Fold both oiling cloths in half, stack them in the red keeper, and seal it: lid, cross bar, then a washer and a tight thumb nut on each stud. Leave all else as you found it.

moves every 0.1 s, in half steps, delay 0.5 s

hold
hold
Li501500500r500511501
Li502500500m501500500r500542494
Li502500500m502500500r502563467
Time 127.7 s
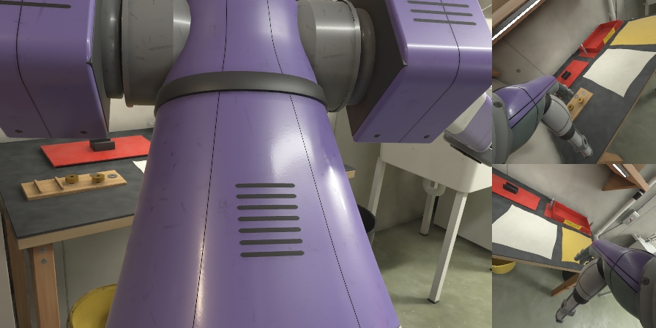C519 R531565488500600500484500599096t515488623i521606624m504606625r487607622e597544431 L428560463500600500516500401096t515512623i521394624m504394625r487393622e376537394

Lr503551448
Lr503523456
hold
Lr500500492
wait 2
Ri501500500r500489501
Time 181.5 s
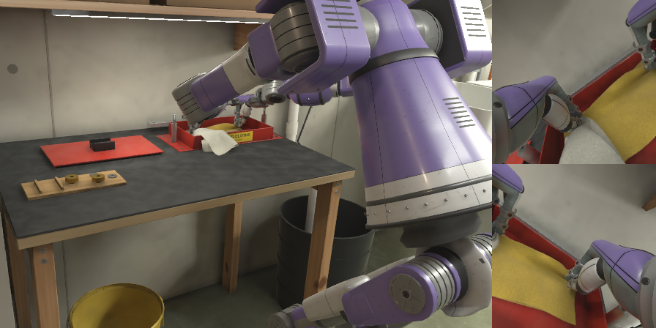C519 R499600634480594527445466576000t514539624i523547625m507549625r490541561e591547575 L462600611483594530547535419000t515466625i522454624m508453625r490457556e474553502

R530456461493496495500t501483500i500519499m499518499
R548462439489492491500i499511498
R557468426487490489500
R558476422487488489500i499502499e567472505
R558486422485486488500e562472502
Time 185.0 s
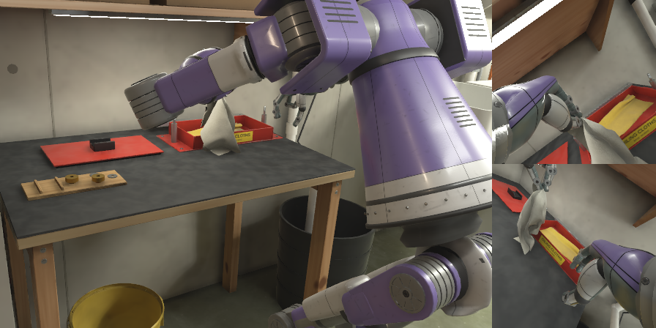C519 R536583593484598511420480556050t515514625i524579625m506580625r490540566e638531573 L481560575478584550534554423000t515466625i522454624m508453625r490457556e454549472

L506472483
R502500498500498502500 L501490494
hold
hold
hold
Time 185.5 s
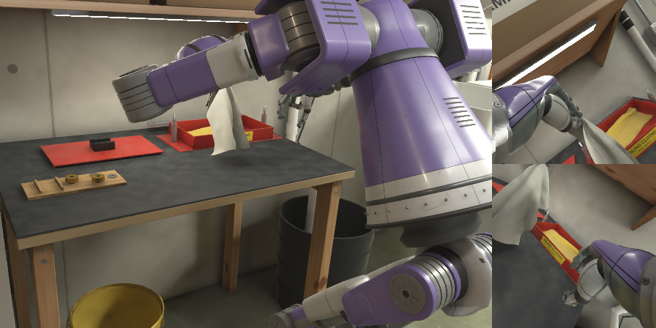C519 R539583591480597513418476553050t515514625i524579625m506580625r490540566e643531570 L485547566479578559526562426000t515466625i522454624m508453625r490457556e450544466

hold
hold
hold
hold
hold
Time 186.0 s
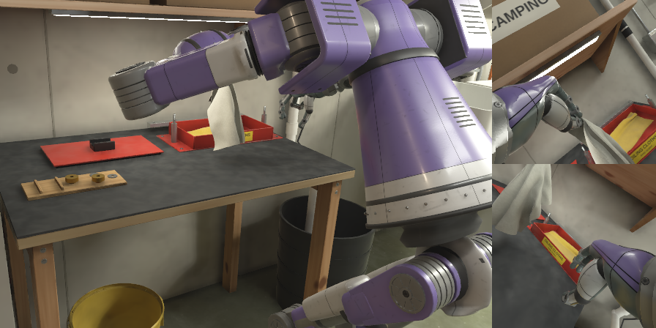C519 R539583591478597514418474551050t515514625i524579625m506580625r490540566e645530569 L485543564480577561524564427000t515466625i522454624m508453625r490457556e449543464

hold
hold
hold
hold
hold
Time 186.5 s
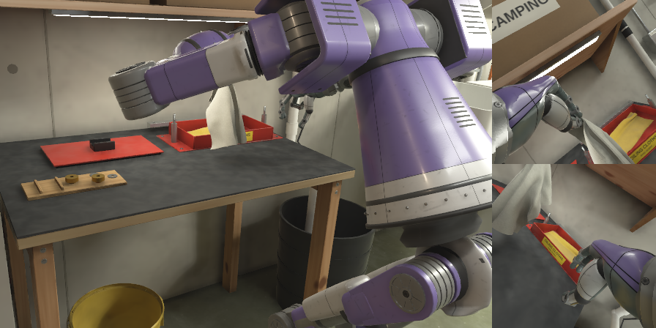C519 R539583591478597514418474551050t515514625i524579625m506580625r490540566e645530569 L485543564480577561524564427000t515466625i522454624m508453625r490457556e449543465

hold
hold
hold
hold
hold
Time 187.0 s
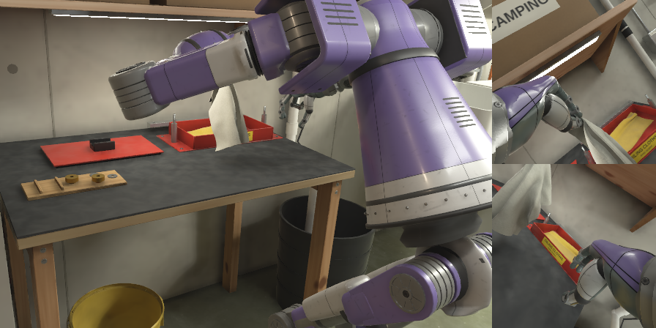C519 R539583591478597514418474551050t515514625i524579625m506580625r490540566e645530569 L485543564480577561524564427000t515466625i522454624m508453625r490457556e449543465

hold
hold
hold
hold
hold
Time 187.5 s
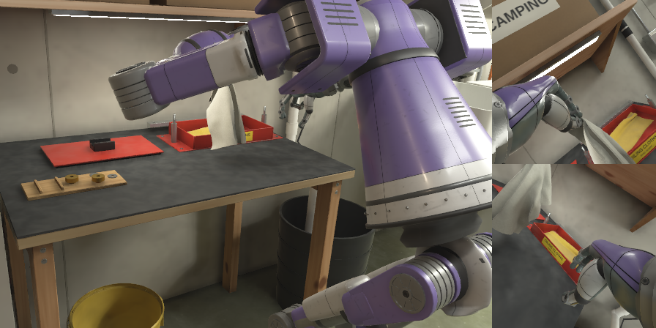C519 R539583591478597514418474551050t515514625i524579625m506580625r490540566e645530569 L485543564480577561524564427000t515466625i522454624m508453625r490457556e449543465

hold
hold
hold
hold
hold
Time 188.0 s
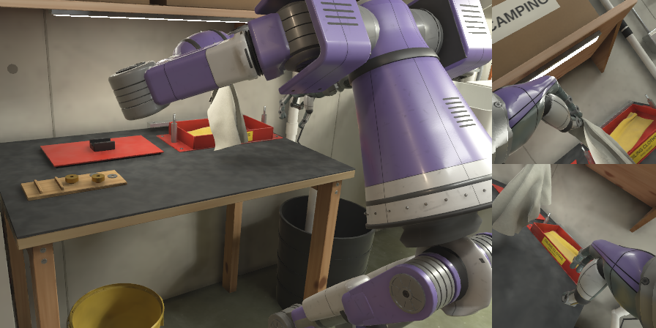C519 R539583591478597514418474551050t515514625i524579625m506580625r490540566e645530569 L485543564480577561524564427000t515466625i522454624m508453625r490457556e449543465

hold
hold
hold
hold
hold
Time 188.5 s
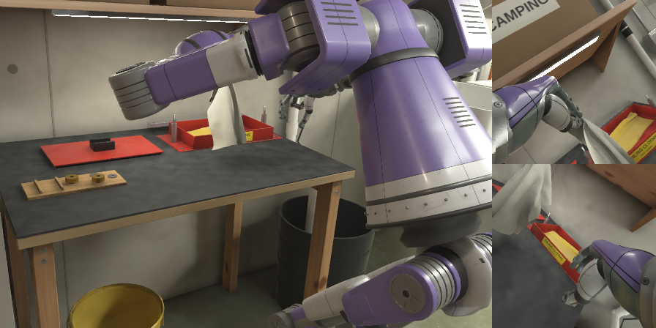C519 R539583591478597514418474551050t515514625i524579625m506580625r490540566e645530569 L485543564480577561524564427000t515466625i522454624m508453625r490457556e449543465

hold
hold
hold
hold
hold
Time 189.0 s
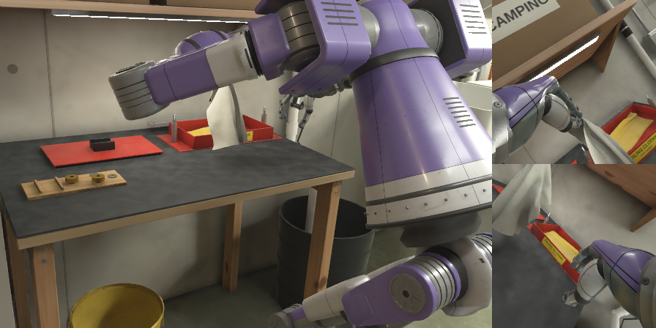C519 R539583591478597514418474551050t515514625i524579625m506580625r490540566e645530569 L485543564480577561524564427000t515466625i522454624m508453625r490457556e449543465

B498500500
B490500500
R500500500 B475500500
B461500500
B450500500
B446500500
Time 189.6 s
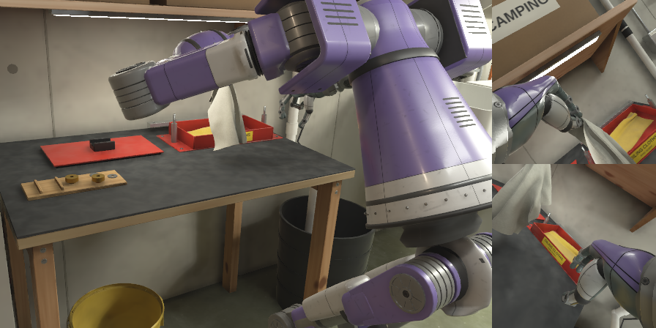C519 R539583591478597514418474551050t515514625i524579625m506580625r490540566e645530569 L485543564480577561524564427000t515466625i522454624m508453625r490457556e449543465

B448500500
B458500500
B471500500
B487500500
hold
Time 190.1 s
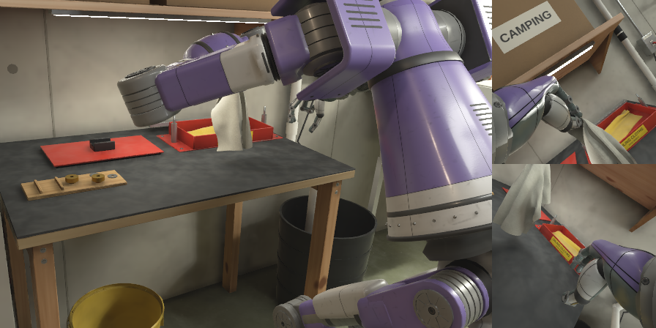C519 R548583578478597514418474551050t515514625i524579625m506580625r490540566e653530556 L494543552480577561524564427000t515466625i522454624m508453625r490457556e458543452

hold
B499500500
hold
hold
hold
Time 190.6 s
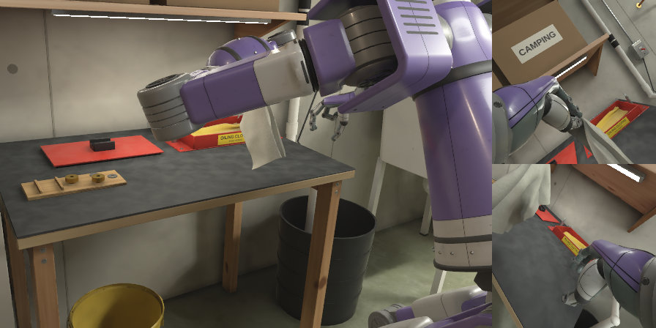C519 R559583560478596514418473551050t515514625i524579625m506580625r490540566e664530539 L505543534480576561524564427000t515466625i522454624m508453625r490457556e469543434

hold
hold
hold
hold
hold
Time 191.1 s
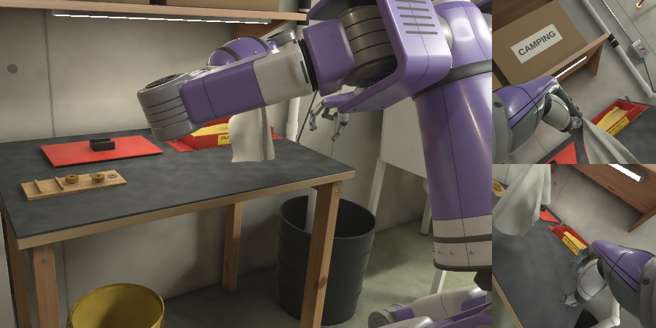C519 R559583560478596514418474551050t515514625i524579625m506580625r490540566e664530539 L505543534480577561524564427000t515466625i522454624m508453625r490457556e469543434

hold
L492520501496500498500
L482542500490498497500
L476550498487498495500
L472546497487498495500
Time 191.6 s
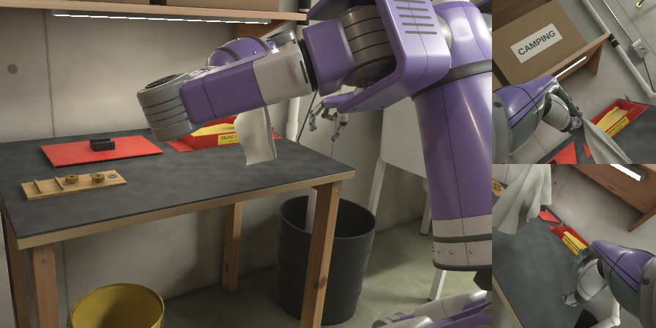C519 R559583561478597514418474551050t515514625i524579625m506580625r490540566e664530539 L505543534480577561524564427000t515466625i522454624m508453625r490457556e469543434

L467542493487496495500
R498500500 L465540490487494495500
R480502502498504496500 L461538488487494495500
R462504506493510493500 L461536488489496495500e493486475
R454506507493512491500 L458542486487494495500e493486475
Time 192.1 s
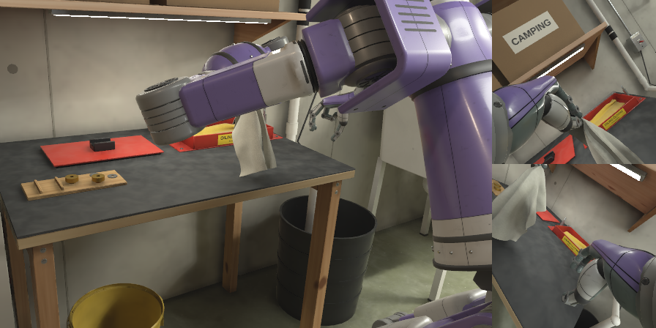C519 R559583561478597514418474551050t515514625i524579625m506580625r490540566e664530539 L501551534481581556526559424000t515466625i522454624m508453625r490457556e469544432

R454506507493512491500 L460542486487494495500
R454506507493512491500 L460542486485494493500
R454506507493512491500 L458544486485494493500
R452504507493512491500 L458544486485494493500
R452506505493510491500 L458544486485494493500
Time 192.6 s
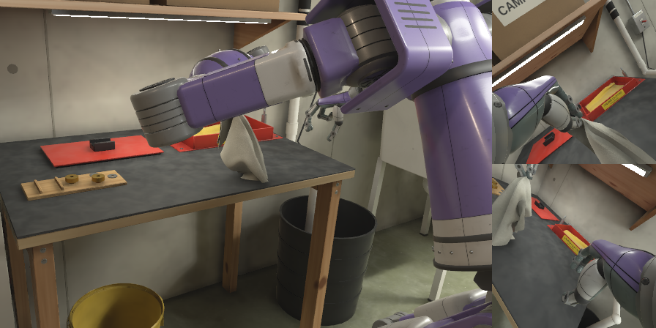C519 R555584561481597512419477555050t515514625i524579625m506580625r490540566e659532542 L491562531483587545532549419000t515466625i522454624m508453625r490457556e468542425

R456506507493510491500 L458542486485494493500
R456506507493512493500 L460542486485494493500
R454506507493512493500 L463540488487496493500
R456506507493510491500 L463540488487496493500
R474502505497506494500 L463538488487496493500
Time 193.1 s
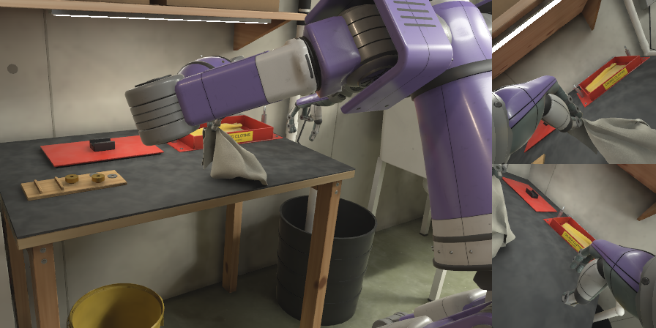C519 R542586563491599506425489565050t515514625i524579625m506580625r490540566e641536548 L480574527486594532539535415000t515466625i522454624m508453625r490457556e467541420

L463536488489496495500
R500500500 L465534490489496495500
L465536488487496493500e497494506
Re500494502 L463538488487496493500
L465534490489496495500
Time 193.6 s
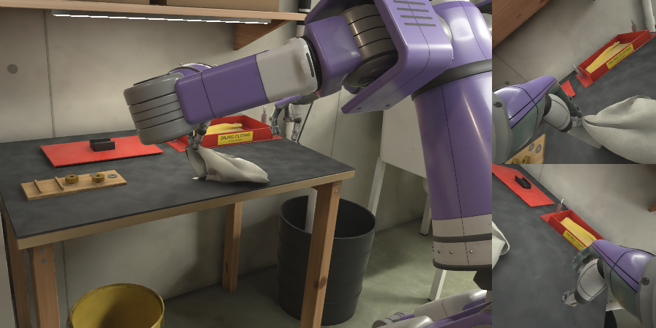C519 R530587564500600499431500572050t515514625i524579625m506580625r490540566e624538550 L470586523491598519545521413000t515466625i522454624m508453625r490457556e467540419

L479520494494498497500
hold
hold
hold
hold
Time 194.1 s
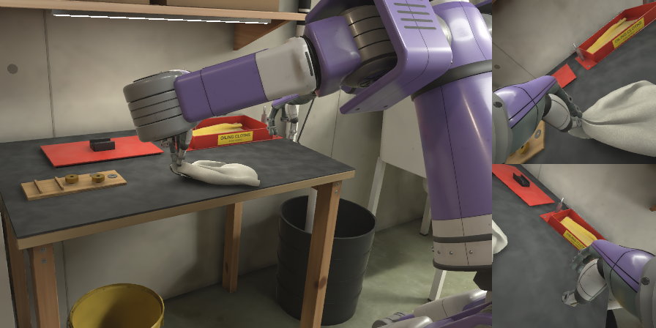C519 R530588565500600500432500573050t515514625i524579625m506580625r490540566e622538550 L460596519496600507549508413000t515466625i522454624m508453625r490457556e467539420

hold
R500500502
hold
R500500502
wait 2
R488500463498492498500
R476500424496482496500
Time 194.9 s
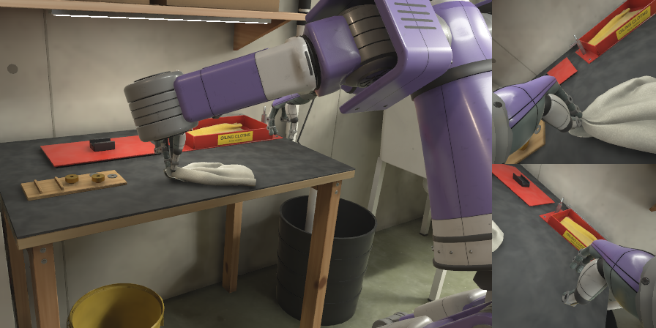C519 R530587565500600500432500573050t515514625i524579625m506580625r490540566e622537550 L457599518498600505550505413000t515466625i522454624m508453625r490457556e467539420

R470498409498476496500
R471498411498476496500e466502498
R471498411496476496500e461502496
R473498416496480496500e461504496
R482500448498488498500
R494500483
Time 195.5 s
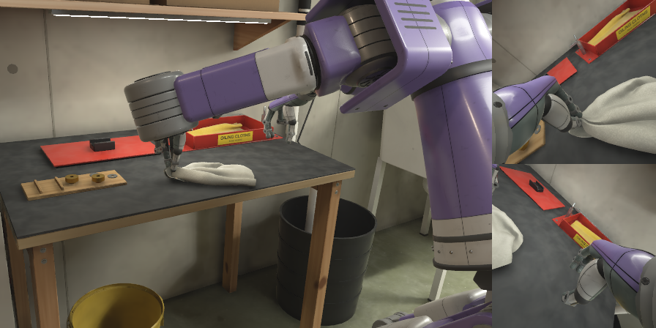C519 R526587555502600498426502567050t515514625i524579625m506580625r490540566e620538550 L457599518498600505550505413000t515466625i522454624m508453625r490457556e467539420

hold
hold
R482506480500506502500t500503500i500497500m500497500
R465514455502514504500t500506500i500495500m500495500
R460518446504518504500i500495500m500495500
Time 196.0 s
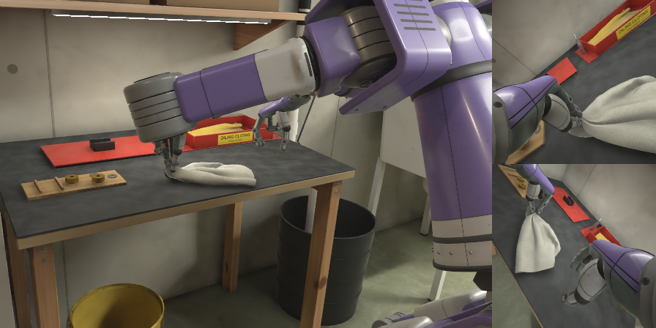C519 R520587535505600497416505553050t515514625i524579625m506580625r490540566e611540549 L457599518498600505550505414000t515466625i522454624m508453625r490457556e467540420

R460516448504518504500t500501500i500499500m500498500
R460518446504516504500t500506499i500497500m500497500e438520468
R460518448505516506500t500502500e440518466
R463520450505516506500t500507498i500496499m500497499e446522463
R467524455504516504500t500499500i500499500m500499500e452524461
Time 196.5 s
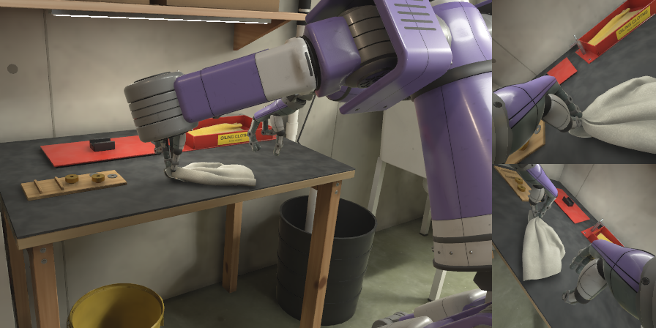C519 R515589529503600498419503559043t515518625i524576625m506576625r490540566e606542547 L457599518498600505550505414000t515466625i522454624m508453625r490457556e467540420

R479526470502510502500e471518471
R491526487e491512487
R498526496
R500528500
R500526500
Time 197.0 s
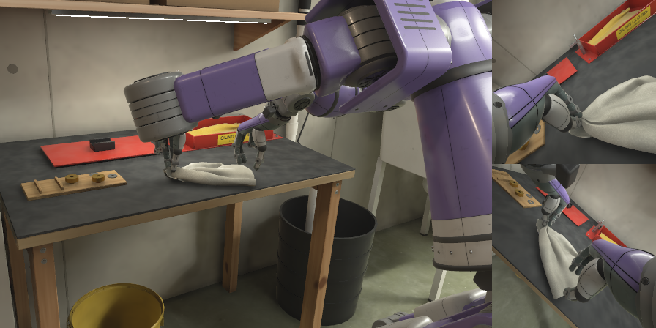C519 R505594516499600502430498571033t516524624i524571625m506572625r490540566e589548538 L457599518498600505550505413000t515466625i522454624m508453625r490457556e467540420

R500524500
R502516502
hold
R500500500
hold
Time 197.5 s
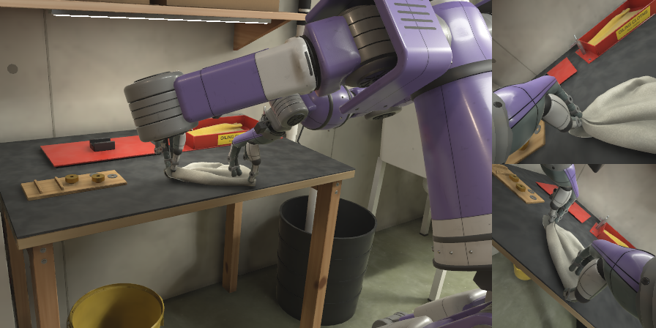C519 R503602513498600502432497573036t515521624i524572625m506572625r490540566e585552533 L457599518498600505550505413000t515466625i522454624m508453625r490457556e467539420

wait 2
Rt500505500i500495500m500495500
R500502500
Ri500495500m500495500
Rt500504500i500495500m500495500
Rt500504500i500495500m500495500
Rt499504500i500495500m500495500
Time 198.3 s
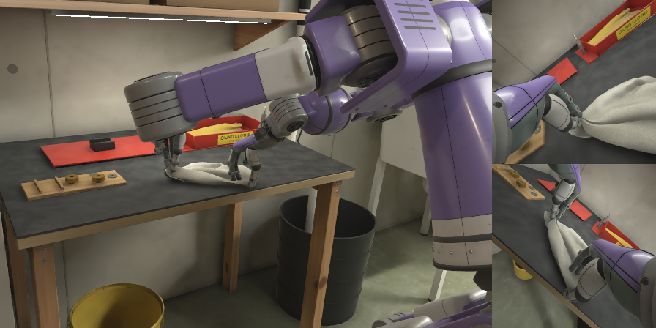C519 R503604513498600502432497573036t515521624i524572625m506572625r490540566e586554532 L457599518498600505550505413000t515466625i522454624m508453625r490457556e467539420

Rt499504500i500495500m500495500
Rt500504500i500494500m500495500
Rt500505500i500494500m500495500
Rt500505500i500494500m500495500
Rt500505500i500494500m500495500
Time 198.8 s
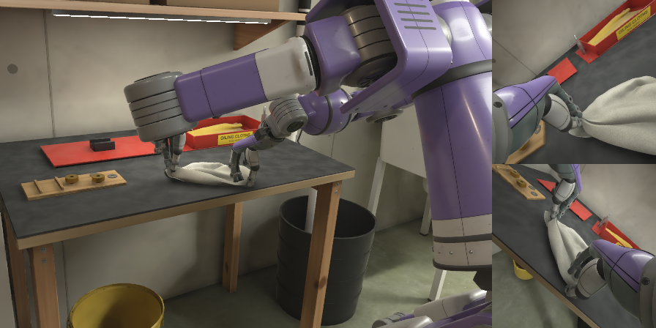C519 R503605513498600502432497573020t516528624i524563626m506563625r490540566e586554532 L457599518498600505550505413000t515466625i522454624m508453625r490457556e467539420

Rt500505500i500493500m500495500
Rt499505500i499492499m500495500
Rt499506499i499493498m500494499
Rt499508499m500494499
Rt500509497m500496498
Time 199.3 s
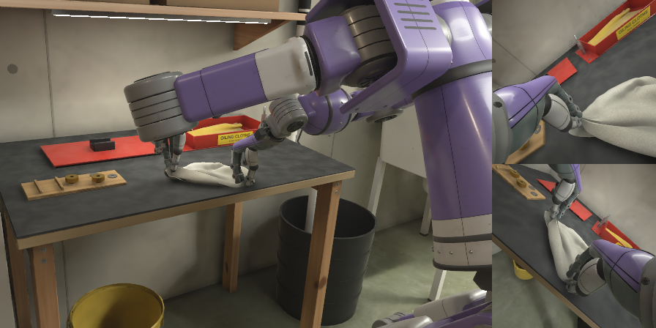C519 R503604513498600502432497573006t515535625i524556626m506556626r490540566e586554532 L457599518498600505550505413000t515466625i522454624m508453625r490457556e467539420

Rt501518494i497492497m499493496r500500498
Rt502526490i496488495m498489493r500500497
Rt502527490
Rr500500497
Rr500500497
hold
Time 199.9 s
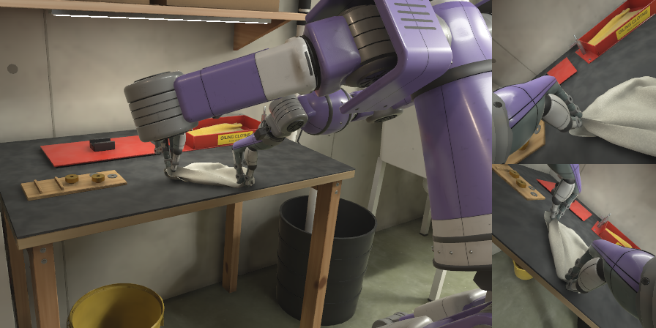C519 R503604513498600502432497573000t515535626i525550626m507551627r490540566e586554532 L457599518498600505550505413000t515466625i522454624m508453625r490457556e467539420

Rr500500497
hold
Rr500501497
hold
hold
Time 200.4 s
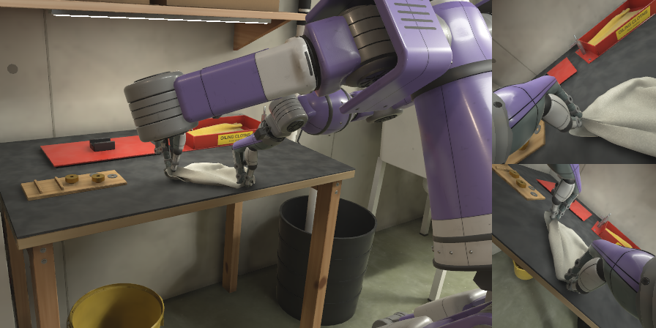C519 R503604513498600502432497573000t515535626i526548625m503550626r490540561e586554532 L457599518498600505550505413000t515466625i522454624m508453625r490457556e467539420

Rr500501499
hold
Rr500501499
Rr500501499
R500500500
R500498500
R500494500
R500490500
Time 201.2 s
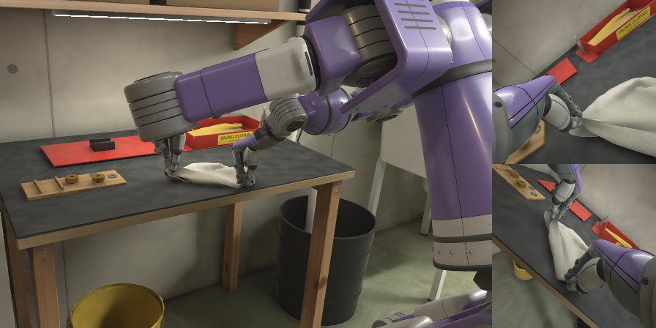C519 R503604513498600502432497573000t515535626i526548625m503550626r490542556e586554532 L457599518498600505550505413000t515466625i522454624m508453625r490457556e467539420

R500484500
R500480500
R500476500
R500480500
R502490500
hold
R500500500
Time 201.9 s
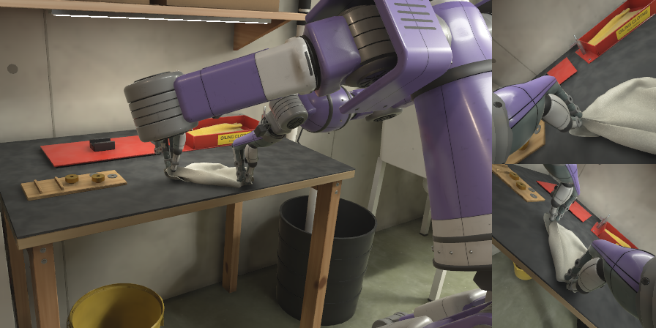C519 R503602513498600502432497573000t514536626i526548625m503550626r490543556e586553533 L457599518498600505550505413000t515466625i522454624m508453625r490457556e467539420

hold
R503490506500500502500e503490508 L502492502
R508472515502500502500e508480517 L507476507
R510460523502500502500 L511464511502500502500
R510456523502500502500 L513464511
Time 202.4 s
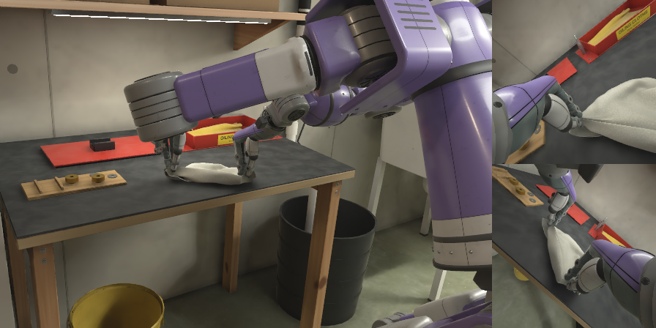C519 R503598513498600502432497573000t514536626i526548625m503550625r490543556e586552533 L457599518498600505550505413000t515466625i522454624m508453625r490457556e467539420

R510456523502500504500 L511464509502500502500
R509458525 L511464511
R511458525504500502500 L513464511502500502500
R513458525504500502500 L515464512502500502500
R513460531502500504500e518474520 L516466514502500502500
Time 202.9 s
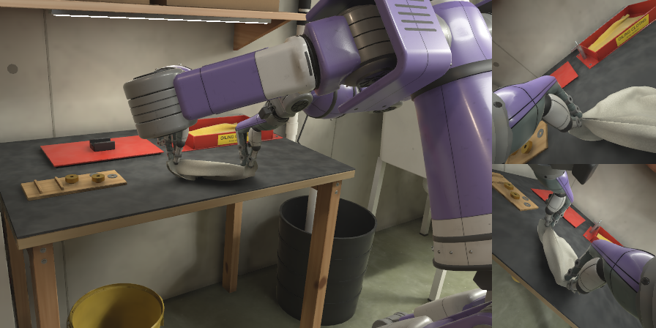C519 R504592516497600503432495573000t513536625i525547625m503550625r490543556e587549536 L459593520497600506550506414000t515466625i522454624m508453625r490457556e466538421

R516462535502500502500 L516466516502500502500
R518466538504500502500 L520468518502502502500
R520470542504500502500 L524468522504502502500
R521472546502502504500 L527472523504500502500
R521474548502502504500 L527472525504502502500
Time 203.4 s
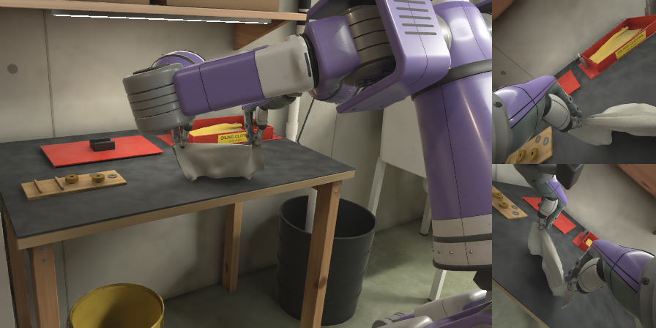C519 R507580523494600507432491573000t512536625i525545624m503550625r490543556e591544541 L463583523495600508550509414000t515466625i522454624m508453625r490457556e466537423

R523478550502502502500 L529474527504502502500e501494528
R525478550504502502500 L531476527504502502500
R525478548504500504500e542478516 L531476527504502502500
R523478550502502504500 L529476527502502504500
R523478550502502504500 L529476529504502504500
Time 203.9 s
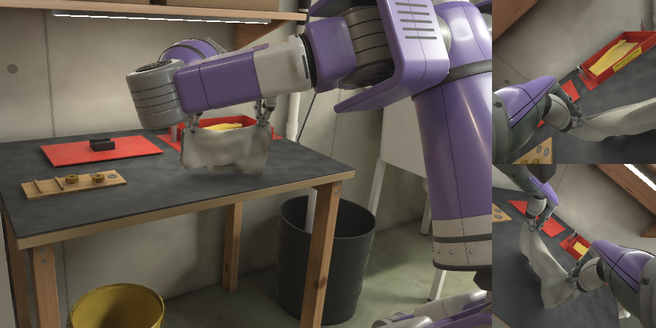C519 R512571535491599509433487573000t513541624i523542623m502551625r490543556e599538546 L469575529494599511549513414000t515466625i522454624m508453625r490457556e466536428

R523478548 L531478529
R523478548504502502500 L531478527504500502500
R525476550504502504500 L529476527504502502500
R520482538 L522480522502502502500
R508492517
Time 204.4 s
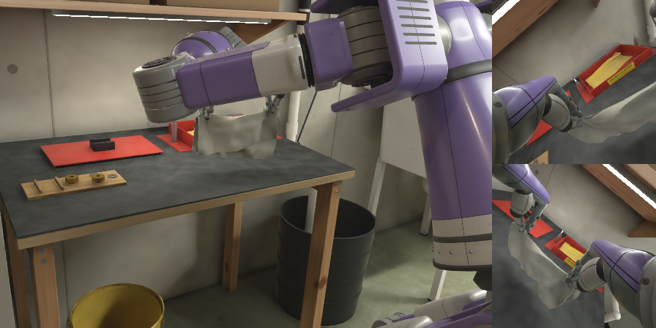C519 R519565549489599512435483574000t513541624i523542623m502551625r490543556e610534550 L477568537492599515547517413000t515466625i522454624m508453625r490457556e467536436

R500498504 L502500502
hold
hold
hold
hold
